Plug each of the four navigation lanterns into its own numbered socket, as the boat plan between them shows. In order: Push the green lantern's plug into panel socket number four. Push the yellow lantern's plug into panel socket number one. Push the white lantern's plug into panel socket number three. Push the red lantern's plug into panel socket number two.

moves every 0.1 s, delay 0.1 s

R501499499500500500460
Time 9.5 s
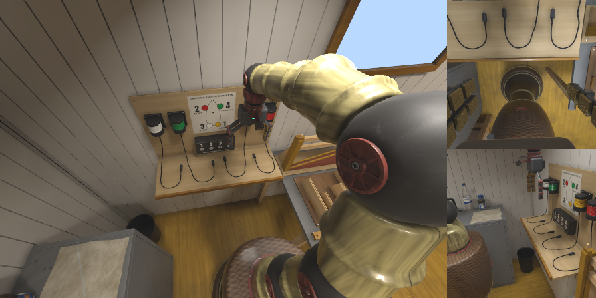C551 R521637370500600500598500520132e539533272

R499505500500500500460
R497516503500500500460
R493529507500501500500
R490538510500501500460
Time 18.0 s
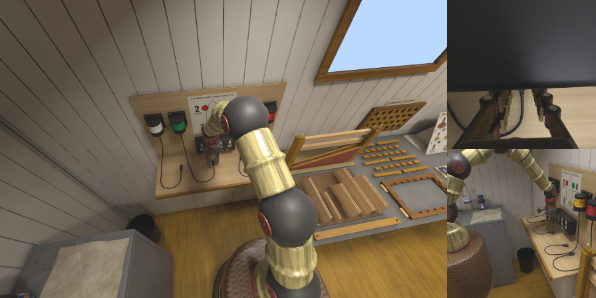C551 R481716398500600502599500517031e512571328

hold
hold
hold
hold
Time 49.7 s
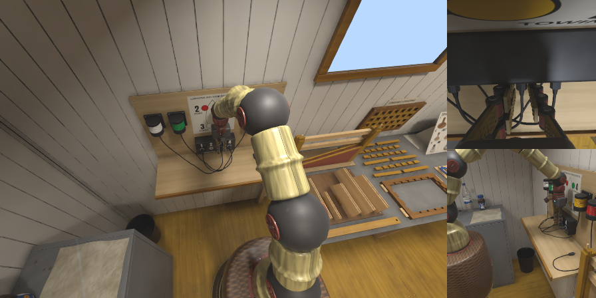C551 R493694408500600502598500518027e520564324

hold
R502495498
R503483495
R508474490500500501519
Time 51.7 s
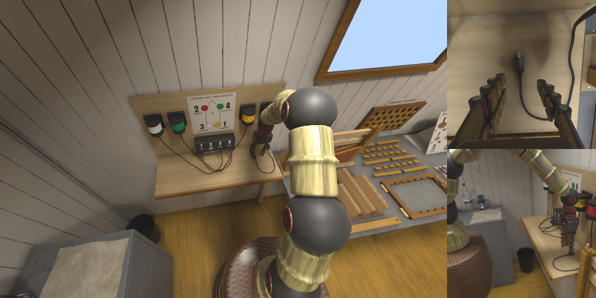C551 R546705407499600504599500516050e545564326

R500498499
hold
hold
hold
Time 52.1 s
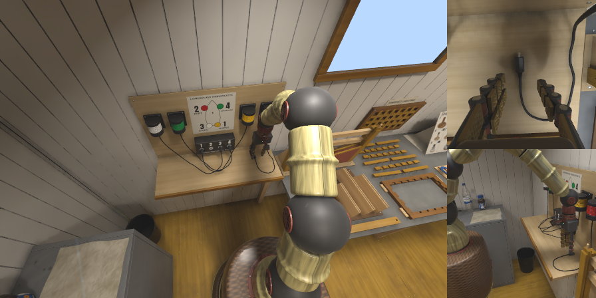C551 R546705407499600505599500516050e545564326

R499498499
R498498499
hold
hold
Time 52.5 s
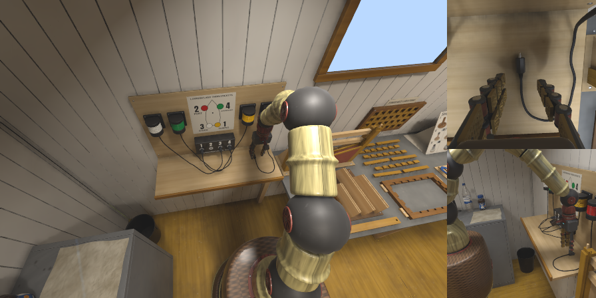C551 R545705407499600505599500516050e545564326

R500499499500500500481
R500506501
R499513504
R498517506501500500500
R498517507
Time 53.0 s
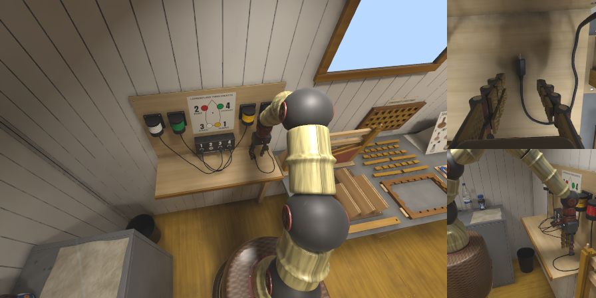C551 R545709409499600505599500516044e544568330

R499515504
R499510503
R499504501
hold
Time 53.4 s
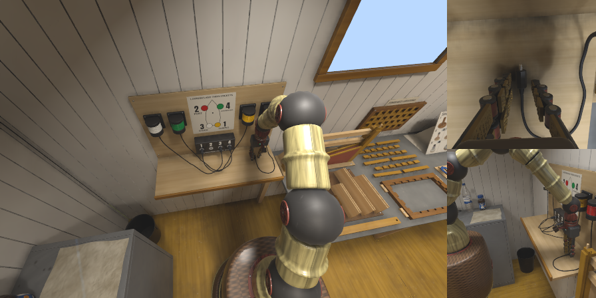C551 R545715411499600505599500516031e544572333

hold
R500498499500500500476
hold
hold
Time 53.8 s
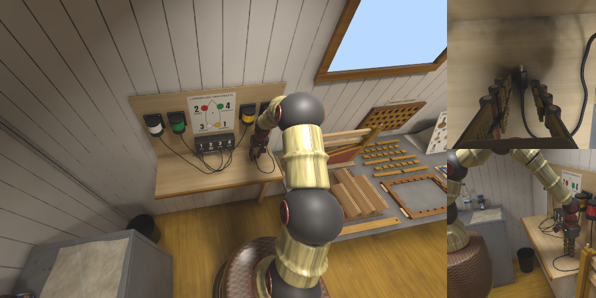C551 R544715411499600505599500516031e544572333

hold
hold
R500498498
hold
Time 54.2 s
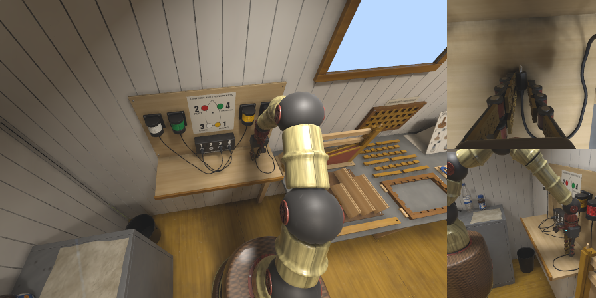C551 R544716411499600505599500516017e544572333

hold
hold
hold
hold
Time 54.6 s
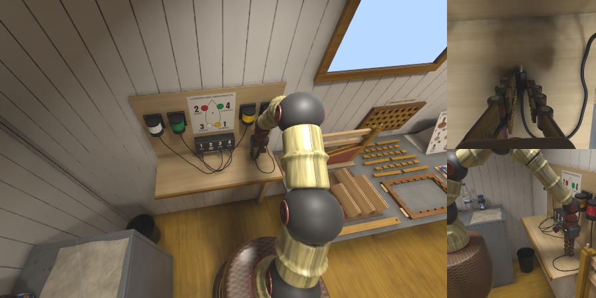C551 R544715411499600505599500516016e544572333

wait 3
R501498498
hold
hold
R500498499
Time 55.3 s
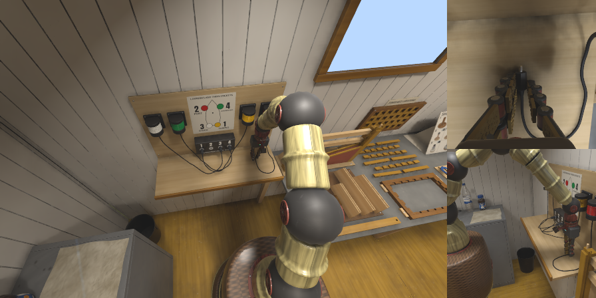C551 R545715411499600505599500516016e544571333

hold
R500496498
R501488494
R502477489
R502466485
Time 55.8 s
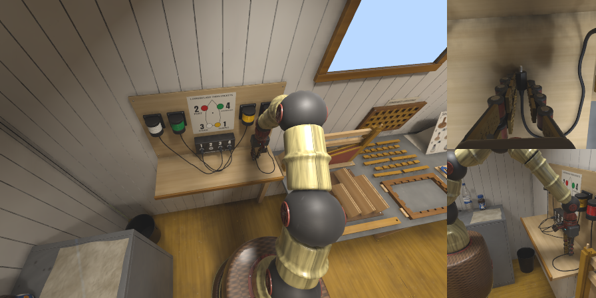C551 R545711409499600506599500516016e545568329

R502459484
R500455488
R495455492
R481462494
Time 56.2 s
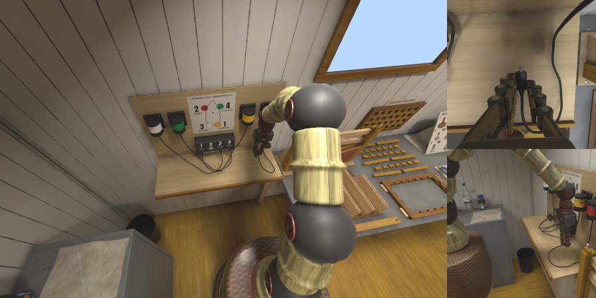C551 R545693404499600506599500516016e544557318

R467471493
R456484492500499500500
R450493492
R449498491
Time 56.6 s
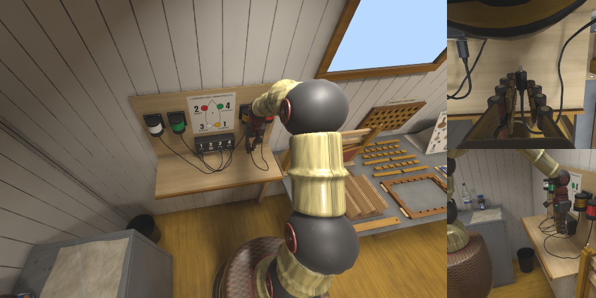C551 R527685401500600506599499517016e537553313

R450498491
R451498491500499501500
R451498492
R451498492
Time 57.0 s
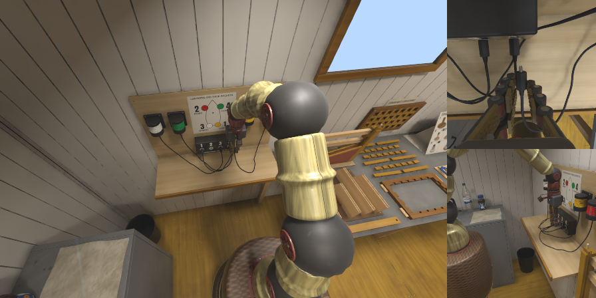C551 R505685397500600506598499518016e528553311

R451499492
R455501493500499501500
R461503496
R473510503
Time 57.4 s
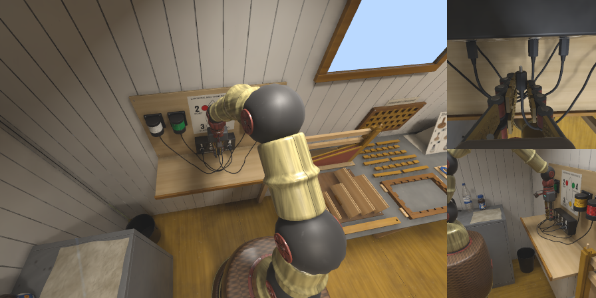C551 R486686395500600506598499519016e519555312

R485517508
R495517510
R500512508
R501505503
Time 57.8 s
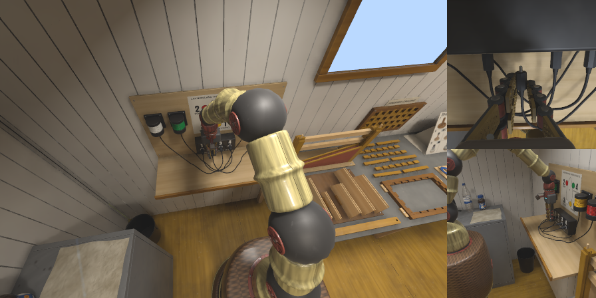C551 R481693398499600505598500519016e516560317

R501500500501500500500
hold
hold
hold
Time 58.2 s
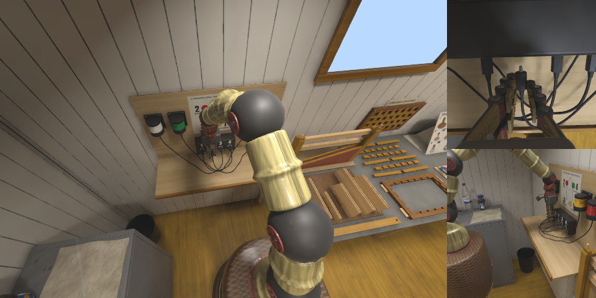C551 R481694399499600506598500519016e516560318

hold
R502498499
R503498499
hold
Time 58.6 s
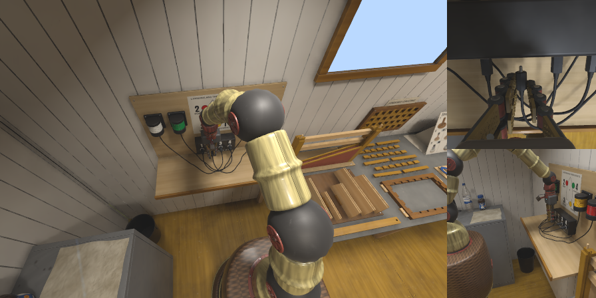C551 R481694399499600506598500519016e516560318

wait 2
R501498500
R501498502
R501498503
R501498504
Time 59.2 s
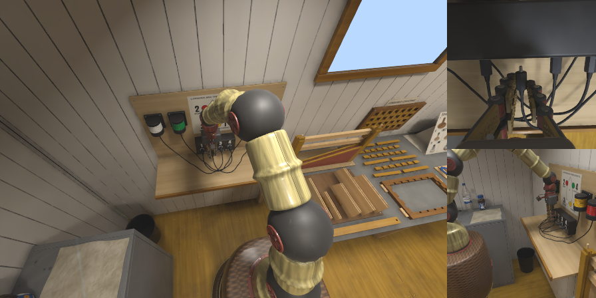C551 R481694399499600506598500519016e516561318

R500498504
R500498504
R500498503
R501498504
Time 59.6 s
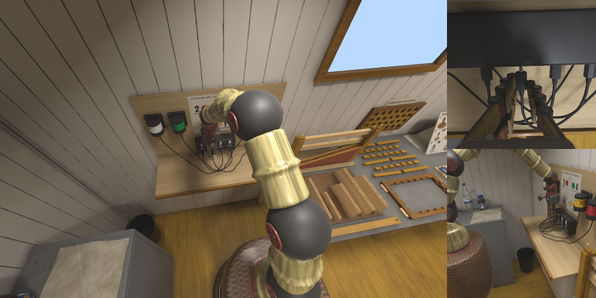C551 R481694402499600506598500519016e515562319

R501498504
R501498504
R500498504
R500498505
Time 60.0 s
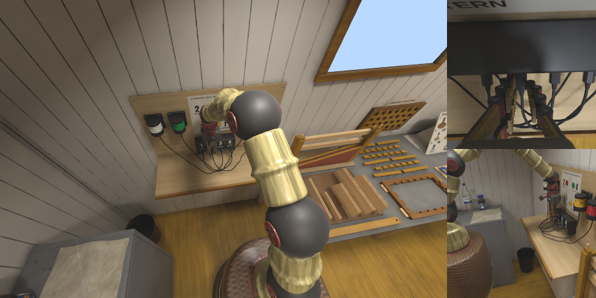C551 R480694403499600505598500519016e515563321

R500498507
R500497508
R499497509
R499497511
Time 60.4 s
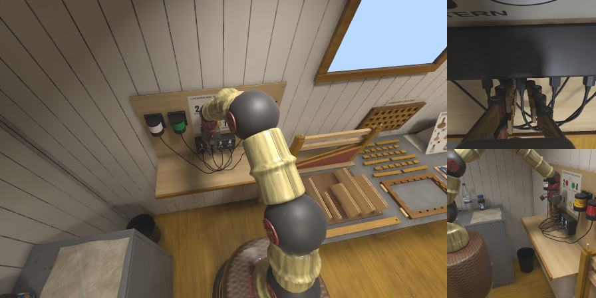C551 R480694406499600504598500519016e514565324

R499497510
R499497511
R499497514
R501499501500500500500
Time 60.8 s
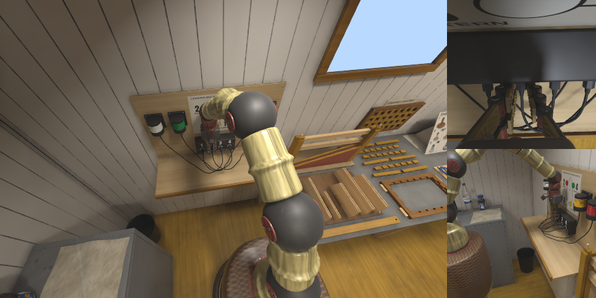C550 R480694408500600503598500519016e514566327

R501498501502500501500
hold
R501498501
hold
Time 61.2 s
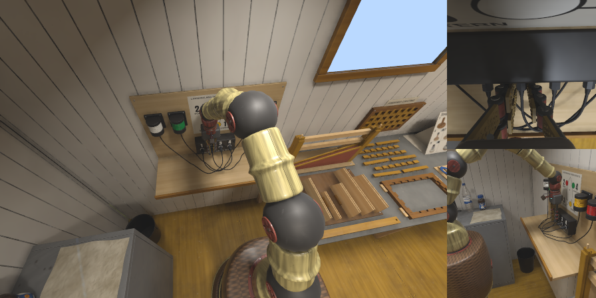C551 R480694406499600503598500519016e515565324

hold
R501498501502501500500
R501497500503501500500
R502497499503500500500
R502497498
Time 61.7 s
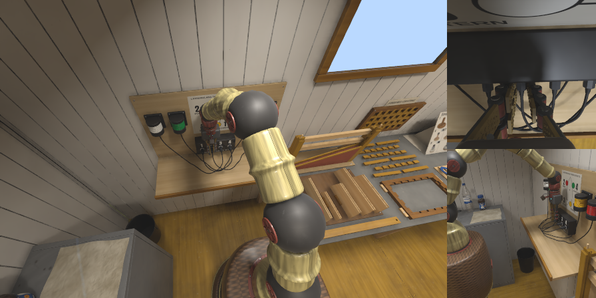C551 R480694405499600505598500519016e515564323

R502497496
R502497495
R502497498
hold
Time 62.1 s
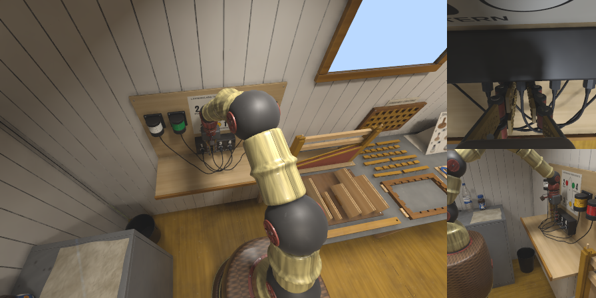C551 R480694404499600506598500519016e515563321

hold
hold
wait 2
R501498499
hold
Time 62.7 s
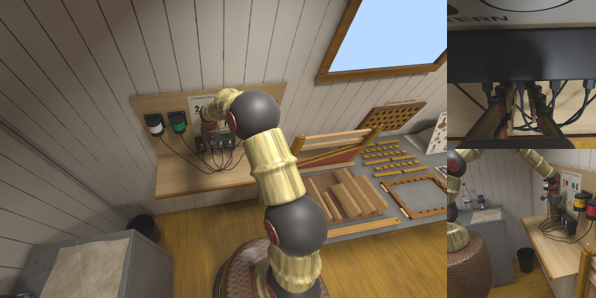C551 R480694405499600506598500519016e515563321

hold
hold
R502498499500500500515
hold
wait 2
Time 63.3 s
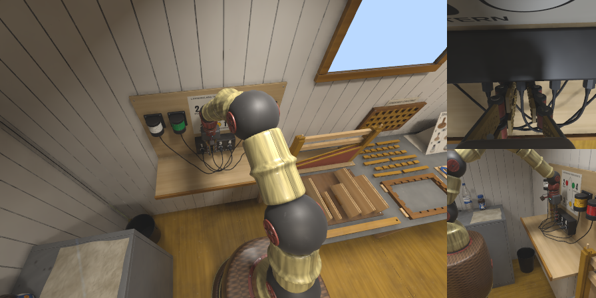C551 R480694405499600506598499519017e515564322

R501498499
hold
hold
R501489496
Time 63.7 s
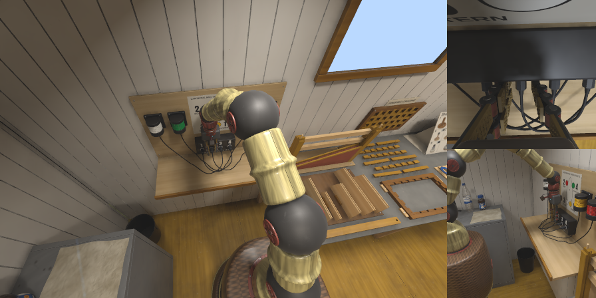C551 R480694405499600506598499519031e515564322

R503477492500500500540
R506468485500500501540
R510468475500500501540
R512470469500500500540
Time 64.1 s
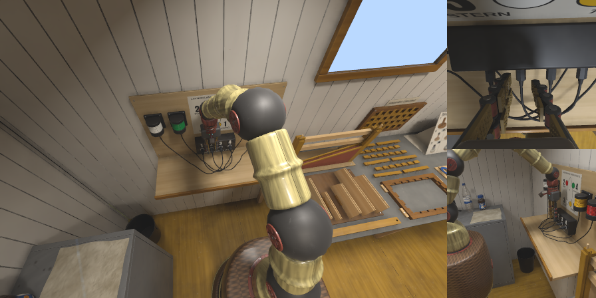C551 R482685400499600506598500519031e519556313

R514475465500500499540
R515478463499500499540
R515478462499500500540
R515478464499500500540
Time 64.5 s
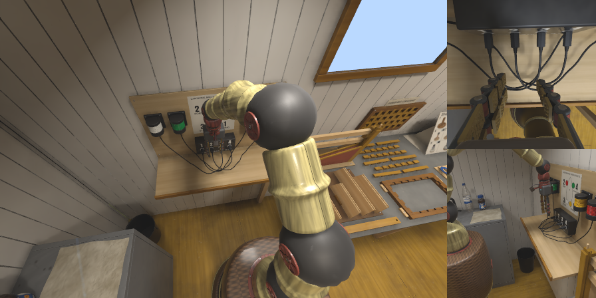C551 R487674386499600507598500519057e524546298

R515479466499500500539
R512484472
R508488480
R504493490
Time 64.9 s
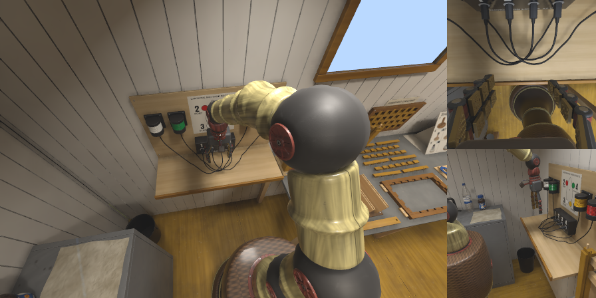C551 R492667373499600507598500519092e529541287

R502497497
hold
hold
R502498498
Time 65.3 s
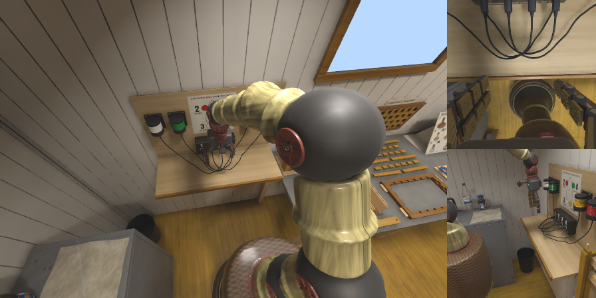C551 R493666372499600506598500519100e529540286

hold
R502498498
R502498498
hold
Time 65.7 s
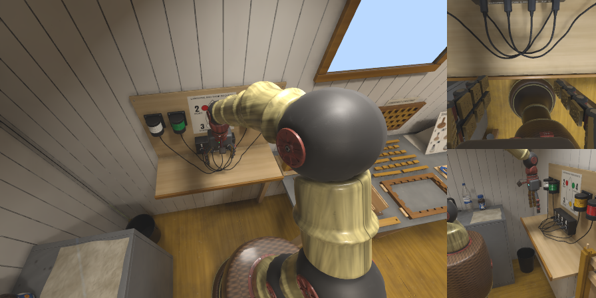C551 R493666371499600506598500519100e529540286

hold
hold
hold
hold
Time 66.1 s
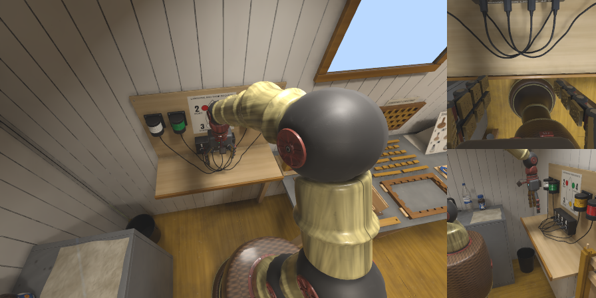C551 R493666371499600506598500519100e529540286

hold
hold
hold
hold
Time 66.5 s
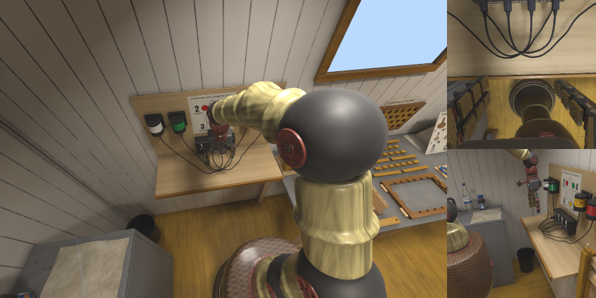C551 R493666371499600506598500519100e529540286

done
